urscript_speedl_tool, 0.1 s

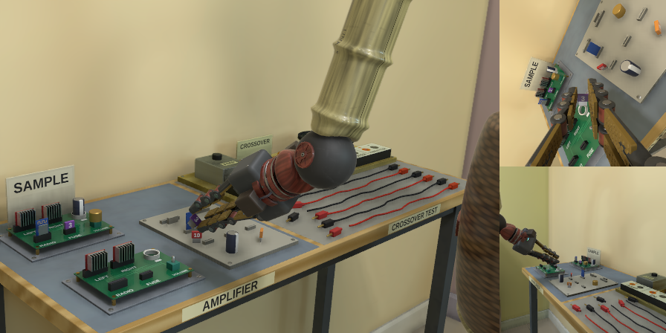R -48 412 1050, -59 54 60, 68 73 1, 17. Camera 509, 2 30 95, 100 -6 0

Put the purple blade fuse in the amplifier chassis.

speedl(in_tool([-0.123, -0.088, -0.018, 0.47, 0.46, -1.39]), a=5)
rq_move(242)
